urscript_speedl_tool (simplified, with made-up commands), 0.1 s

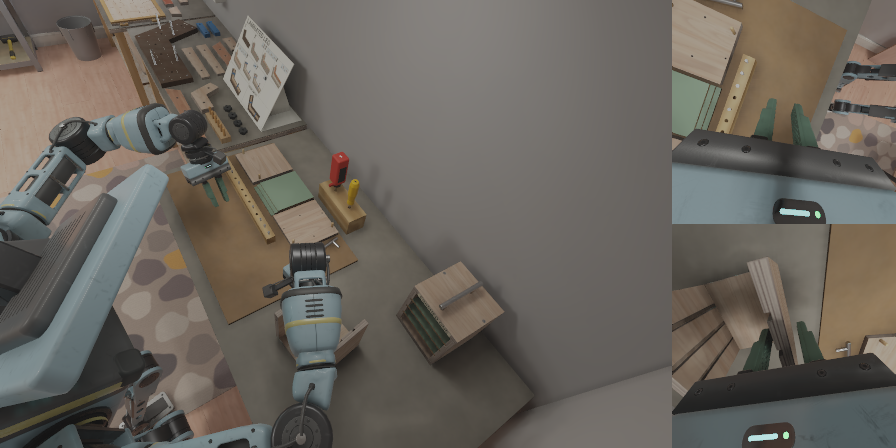R 6 818 368, -1 100 0, -65 -1 76, 36. L -243 760 636, 30 89 -34, -75 0 -66, 22. Base. Camera 944, 9 79 60, 99 -11 0

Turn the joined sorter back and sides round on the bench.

right: speedl(in_tool([0.000, -0.001, -0.004, 0.00, 0.00, 0.00]), a=5)
right: rq_move(255)
left: speedl(in_tool([0.000, 0.000, 0.000, 0.00, 0.00, 0.00]), a=5)
left: rq_move(203)
set_base([0.000, 0.000, 0.00])
